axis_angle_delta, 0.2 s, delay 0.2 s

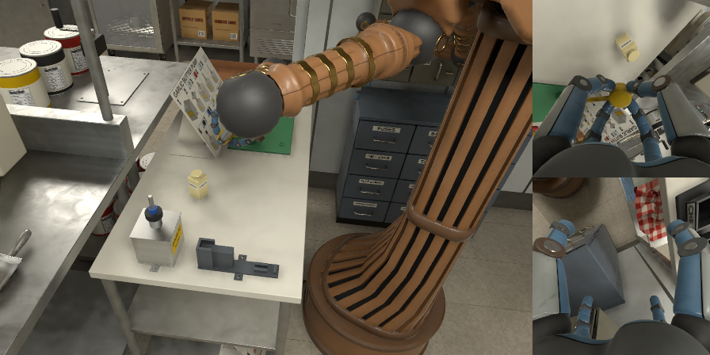R 459 -488 99, 10 1 -100, 73 -68 7, 195, tips 0 -110 179, 109 0 179, 0 109 179, -109 0 179. L 543 337 233, 52 10 -85, -22 98 -2, 34, tips 0 26 177, 28 0 178, 0 -28 179, -26 0 178. Base. Camera -80 1126 926, 39 -65 -65, -84 -54 4

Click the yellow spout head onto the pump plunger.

right position: 0.0 0.0 0.0; rotation: 0.82 0.56 -0.11 0.1
left position: 0.1 9.0 2.8; rotation: 0.60 0.46 -0.65 17.0; gripper: 1.9; thumb: 0.0 -2.4 -1.5; index: -3.8 -0.2 -2.5; middle: 0.1 3.9 -2.6; ring: 3.6 0.0 -2.3
base: 0.0 0.0 0.0
